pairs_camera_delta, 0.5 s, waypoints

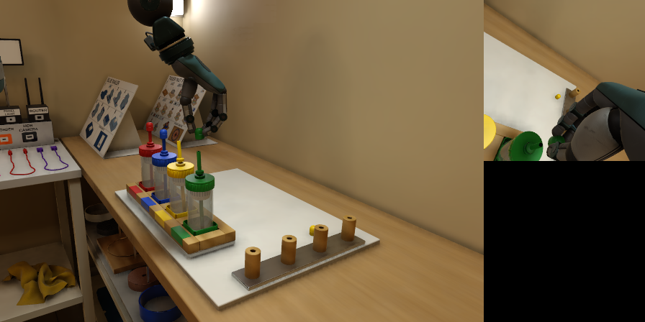R -83 -66 734, -15 96 24, 96 9 27, 9, tips 15 33 124, 21 57 126, 4 58 125. Base. Camera 418, 2 -95 -30

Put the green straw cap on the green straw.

position x=-1 y=+18 z=+9 rotation rx=+1.1 ry=+3.0 rz=+6.9 grip=-9 thumb thumb_x=+2 thumb_y=+15 thumb_z=-5 index index_x=-1 index_y=-11 index_z=-4 middle middle_x=+1 middle_y=-4 middle_z=-2 | base forward=+0 left=+0 turn_left=+0.0
